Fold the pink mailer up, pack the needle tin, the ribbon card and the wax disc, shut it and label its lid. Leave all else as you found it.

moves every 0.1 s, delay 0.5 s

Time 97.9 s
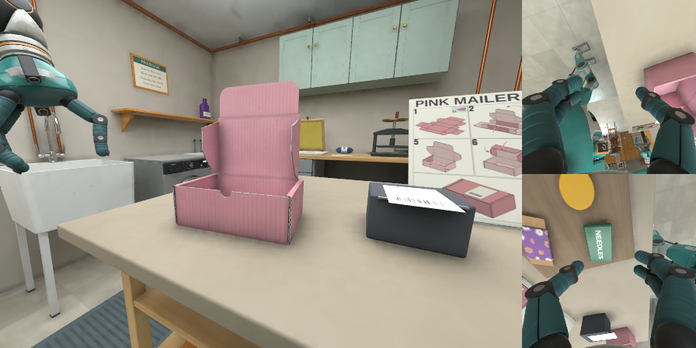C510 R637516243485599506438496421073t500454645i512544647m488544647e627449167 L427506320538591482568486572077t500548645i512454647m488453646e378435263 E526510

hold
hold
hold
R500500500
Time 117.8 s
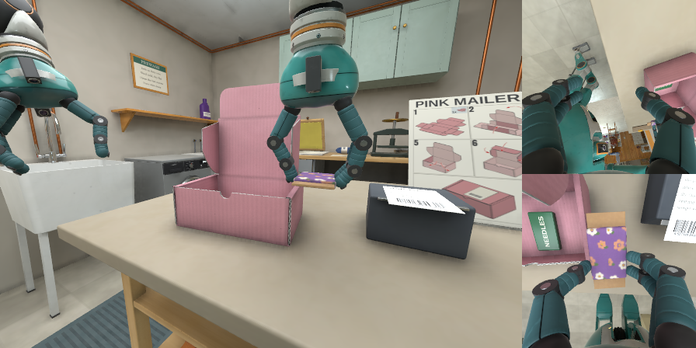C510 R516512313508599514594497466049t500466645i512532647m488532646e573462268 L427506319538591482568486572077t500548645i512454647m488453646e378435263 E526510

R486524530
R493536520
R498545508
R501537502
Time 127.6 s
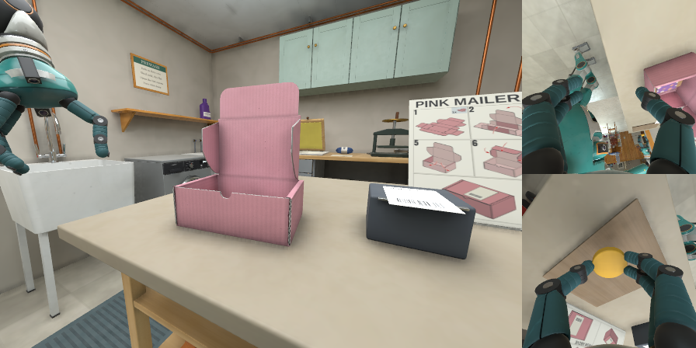C510 R662523237490599512413497451041t500470645i512529646m488529646e628452168 L427506319538591482568486572077t500548645i512454647m488453646e378435263 E526510

R456485525500511501500
R457487525500511500500
R456490525500511500500
R454493525500512501500
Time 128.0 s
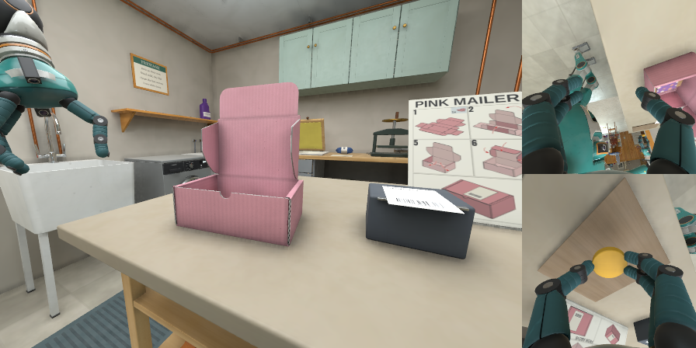C510 R651519243491599513408497460041t500470645i512529646m488529646e627450167 L427506319538591482568486572077t500548645i512454647m488453646e378435263 E526510

R454496526500512501500
R455499526500511501500e507513533
R455500526500511501500
R454500526500512501500
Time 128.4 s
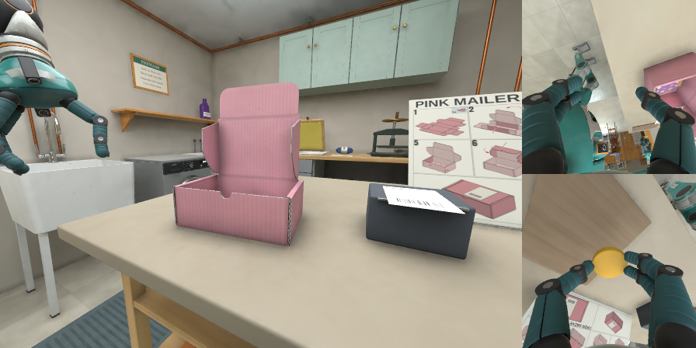C510 R632513254494599515403498476041t500470645i512529646m488529646e629453172 L427506319538591482568486572077t500548645i512454647m488453646e378435263 E526510

R454500526500512501500
R455500526500511501500
R454500526500511500500
R454501526500511500500
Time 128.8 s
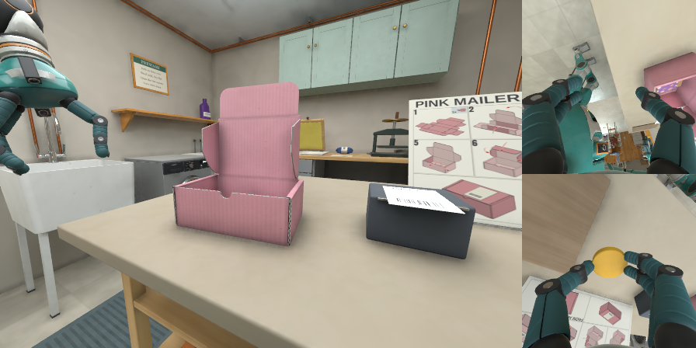C510 R611511266496599515400497493041t500470645i512529646m488529646e633459186 L427506319538591482568486572077t500548645i512454647m488453646e378435263 E526510

R454500526500512500500
R454500526500512501500
R454500526500511501500
R455500526500509500500
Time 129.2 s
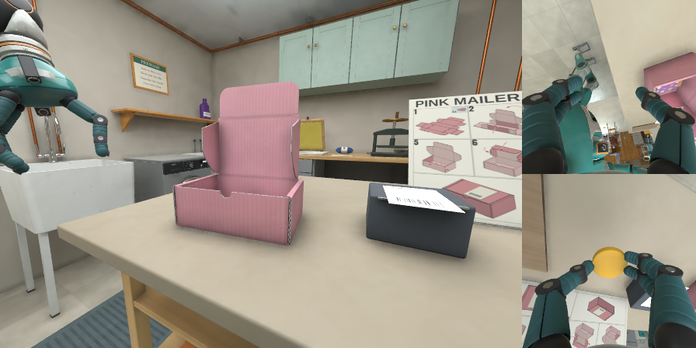C510 R591511277498599516401497510041t500470645i512529646m488529646e631465209 L427506319538591482568486572077t500548645i512454647m488453646e378435263 E526510

R454500526501506500500
R454500526
R454500526e463496537
R455500526
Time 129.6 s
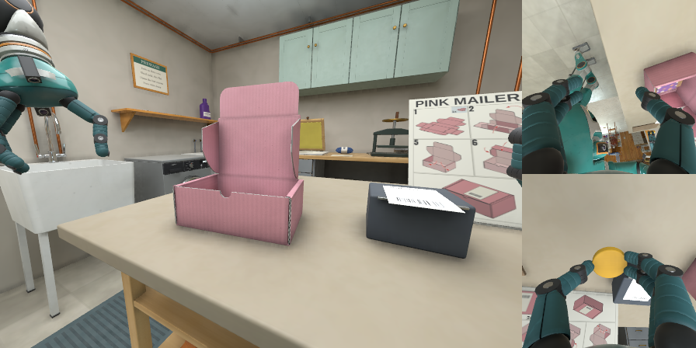C510 R568511290501599515405497530041t500470645i512529646m488529646e622468232 L427506319538591482568486572077t500548645i512454647m488453646e378435263 E526510

R454500525
R454500524
R452499523
R452500520500500501500
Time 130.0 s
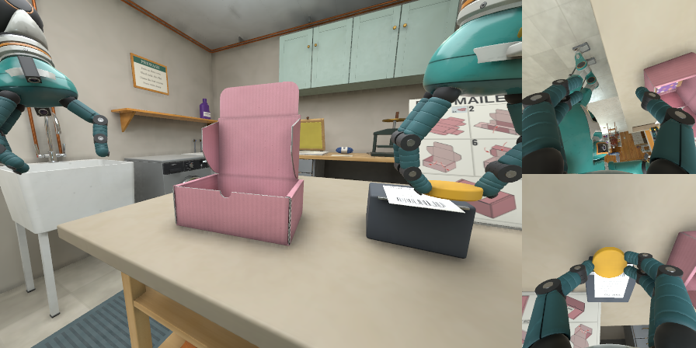C510 R550511300503599516406497535041t500470645i512529646m488529646e606467250 L427506319538591482568486572077t500548645i512454647m488453646e378435263 E526510

R452500518
R451500519
R454500524
R458501529
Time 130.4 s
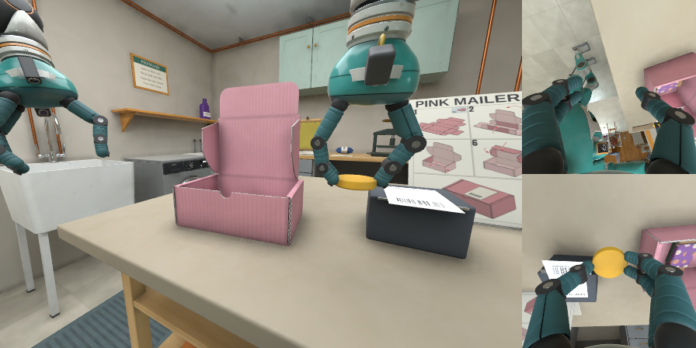C510 R529511312503599516406497535041t500470645i512529646m488529646e587466263 L427506319538591482568486572077t500548645i512454647m488453646e378435263 E526510

R467506531
R475512532
R485524525
R494540512
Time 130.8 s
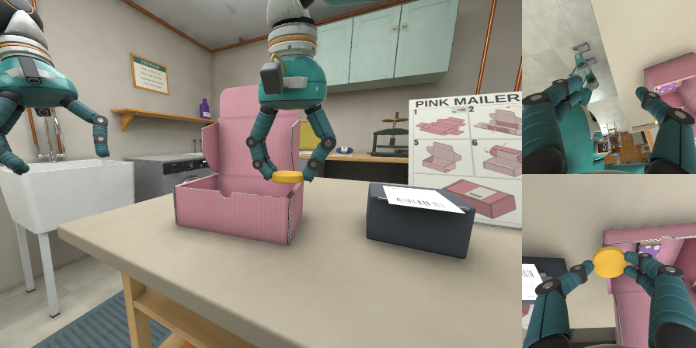C510 R508511320502599515406497535041t500470645i512529646m488529646e565464270 L427506319538591482568486572077t500548645i512454647m488453646e378435263 E526510

R499539504
R500524501
R500511501
R500506500
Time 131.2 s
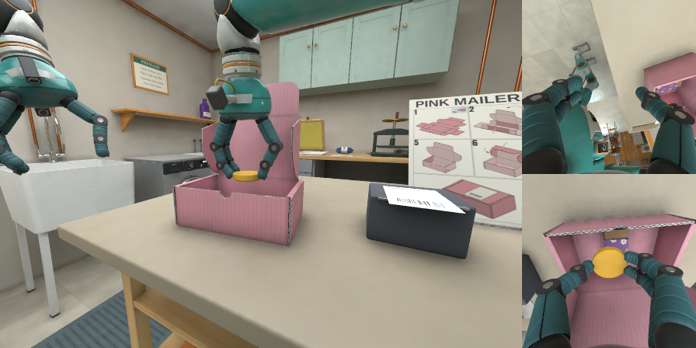C510 R494515334502599515406497535041t500470645i512529646m488529646e543466270 L427506319538591482568486572077t500548645i512454647m488453646e378435263 E526510

hold
R500504500499500500500
hold
hold
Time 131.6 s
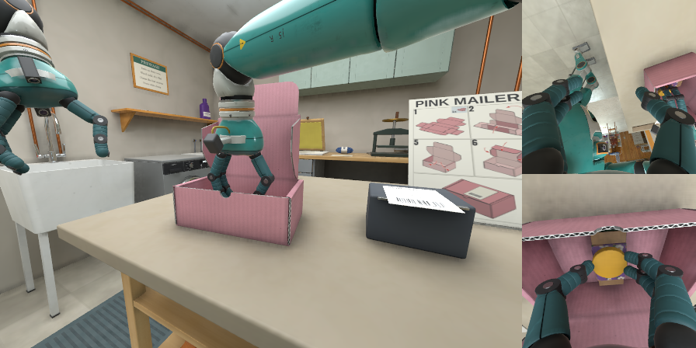C510 R493529336502599516406496535041t500470645i512529646m488529646e542472270 L427506319538591482568486572077t500548645i512454647m488453646e378435263 E526510

R500500500500500500500
hold
hold
hold
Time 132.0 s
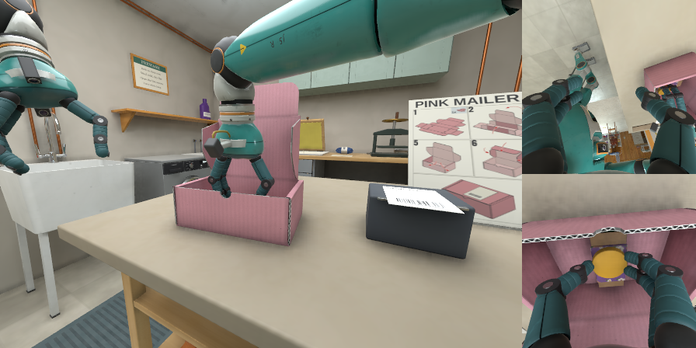C510 R493529336502599516406496535041t500470645i512529646m488529646e542472271 L427506319538591482568486572077t500548645i512454647m488453646e378435263 E526510

R500500500
hold
hold
hold
Rt500513497i500490497m500488497
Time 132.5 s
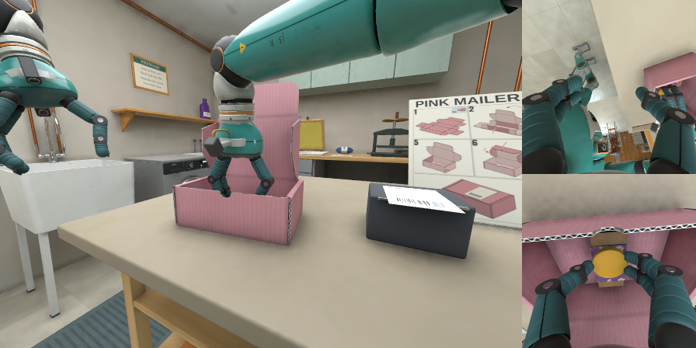C510 R493529336502599516406496535041t500470645i512529646m488529646e542472271 L427506319538591482568486572077t500548645i512454647m488453646e378435263 E526510

Rt500506499i500495499m500495499
Rt500499500i500501500m500501500
Rt500498500i500502500m500502500
Rt500497500i500503500m500503500
Rt500497500i500504500m500504500
Rt500493500i500507500m500507500
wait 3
Rt500498500i500502500m500502500
R500485500t500494500i500507500m500506500
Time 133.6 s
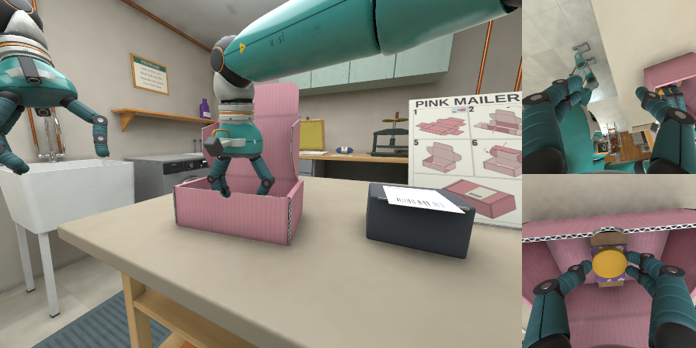C510 R493529336502599516406496535049t500466645i512532646m488533646e542472271 L427506319538591482568486572077t500548645i512454647m488453646e378435263 E526510

R501465499t500494500
R506459490
R515465477
R526478469
